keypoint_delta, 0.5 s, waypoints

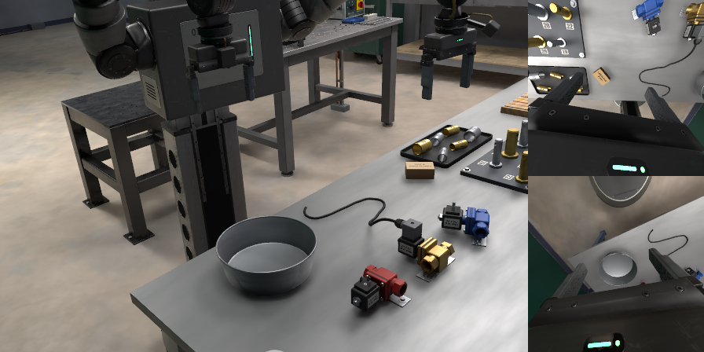R -107 301 988, 1 100 0, 86 0 51, 110. L 377 333 1063, 0 100 0, -86 0 -51, 110. Base. Camera 602, -4 44 90, 100 8 0

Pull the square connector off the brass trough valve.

R506501498498500501498501501 L505503500499500500499501500 B551505619
